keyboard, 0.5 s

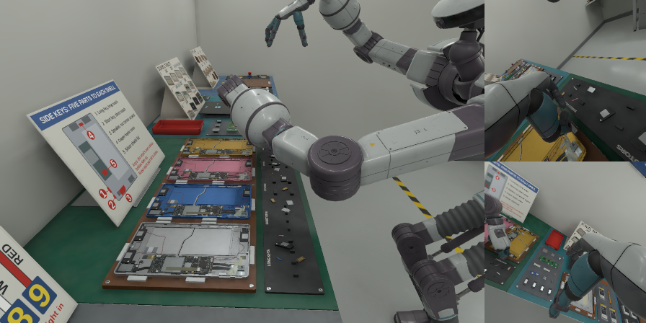R 182 84 1377, 0 100 0, -100 0 10, 119, tips 21 -14 152, 30 130 154, 6 130 155. L 56 417 1116, 5 100 7, -48 9 -87, 0, tips 24 -43 133, 27 -73 135, 9 -54 92. Base. Camera 444, 0 41 91, 100 1 0

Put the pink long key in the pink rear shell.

L> d24 f17 w21 e13 j1
